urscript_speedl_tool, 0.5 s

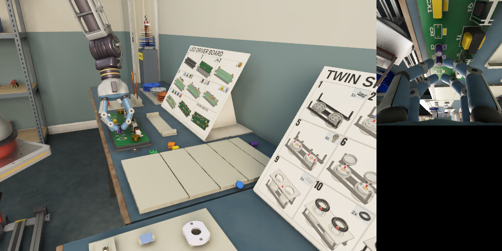R -221 292 732, 16 92 -35, 91 -1 41, 18, tips 18 -17 146, 18 17 147, -18 11 145, -18 -10 146. Base. Camera 339, 0 37 93, 100 0 0

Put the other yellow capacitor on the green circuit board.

speedl(in_tool([-0.007, 0.000, -0.017, 0.00, 0.00, 0.00]), a=5)
rq_move(215)
set_thumb([0.000, 0.003, 0.001])
set_index([0.000, -0.002, -0.001])
set_middle([0.000, 0.003, 0.001])
set_ring([0.000, -0.007, 0.001])
set_base([0.000, 0.000, 0.000])
